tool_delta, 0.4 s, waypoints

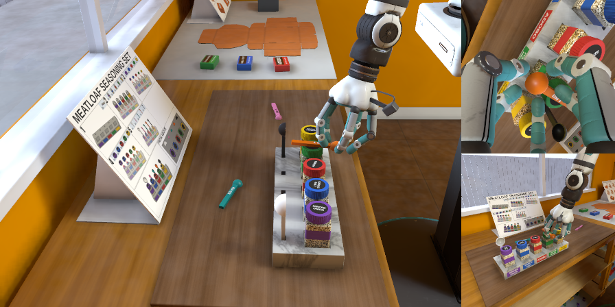R 213 526 867, -29 94 -19, -88 -19 43, 44, tips 0 -30 146, 27 -9 146, 18 24 147, -18 24 147, -28 -9 146. Base. Camera 660, -2 53 85, 100 4 0

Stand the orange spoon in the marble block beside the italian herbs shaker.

R499500503449505488499t500500500i500500500m500500500r500500499l500500500 B500500500
